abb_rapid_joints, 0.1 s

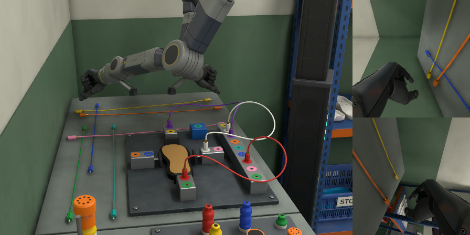R joints -15 62 -131 64 93 -105 134, 246 -134 85, -63 -45 -63, 50 -86 11, 11, tips 15 28 124, 15 66 126, 6 44 74, -10 41 66, -21 39 59. L joints 17 33 -53 47 -7 -9 -22, 682 120 85, 69 33 -64, -51 86 -10, 11, tips 15 -28 125, 15 -65 125, 7 -44 74, -10 -41 66, -21 -39 60. Torso joints 761. Base. Camera -196 1342 593, 35 -86 -38, -93 -38 0
T_ROB_R: MoveAbsJ [-14.9,62.0,-131.1,63.7,93.0,-105.3,134.3], vmax, fine, tool0;
T_ROB_R: g_MoveTo 11.4;
T_ROB_R: Set_thumb [14.6,28.4,124.3];
T_ROB_R: Set_index [15.1,65.7,125.7];
T_ROB_R: Set_middle [6.1,43.9,74.2];
T_ROB_R: Set_ring [-9.7,40.6,65.6];
T_ROB_R: Set_little [-21.1,38.9,59.3];
T_ROB_L: MoveAbsJ [16.9,32.8,-53.3,47.4,-6.9,-8.9,-22.2], vmax, fine, tool0;
T_ROB_L: g_MoveTo 11.4;
T_ROB_L: Set_thumb [15.2,-28.0,124.8];
T_ROB_L: Set_index [15.2,-65.0,125.3];
T_ROB_L: Set_middle [6.5,-43.8,74.0];
T_ROB_L: Set_ring [-9.6,-40.8,66.1];
T_ROB_L: Set_little [-21.3,-39.2,59.6];
Set_torso [760.8];
Set_base [0.0,0.0,0.0];

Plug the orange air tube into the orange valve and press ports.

T_ROB_R: MoveAbsJ [-18.2,56.3,-130.8,54.3,90.4,-102.6,130.6], vmax, fine, tool0;
T_ROB_R: g_MoveTo 11.3;
T_ROB_R: Set_thumb [14.0,28.9,124.2];
T_ROB_R: Set_index [15.6,65.5,125.6];
T_ROB_R: Set_middle [6.0,44.0,74.4];
T_ROB_R: Set_ring [-9.8,40.4,64.8];
T_ROB_R: Set_little [-20.4,39.1,58.5];
T_ROB_L: MoveAbsJ [6.5,31.4,-36.0,36.0,-16.4,0.0,-22.4], vmax, fine, tool0;
T_ROB_L: g_MoveTo 11.3;
T_ROB_L: Set_thumb [15.0,-28.0,123.9];
T_ROB_L: Set_index [14.7,-65.6,125.3];
T_ROB_L: Set_middle [6.5,-43.7,73.5];
T_ROB_L: Set_little [-20.6,-39.3,59.0];
